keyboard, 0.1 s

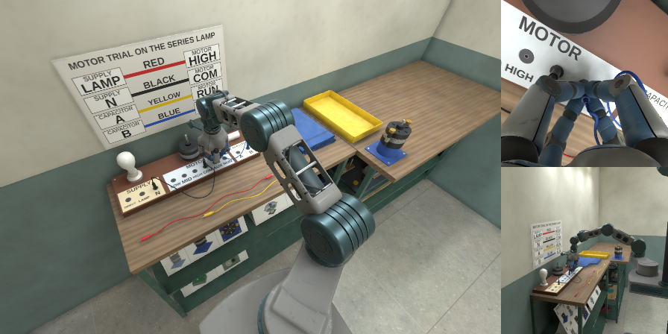R -144 693 678, -7 99 11, 95 3 30, 4, tips 0 -11 157, 12 0 156, 0 13 157, -12 0 156. Base. Camera 753, 0 74 67, 100 0 0

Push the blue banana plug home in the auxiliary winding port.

> f2 w1 x4
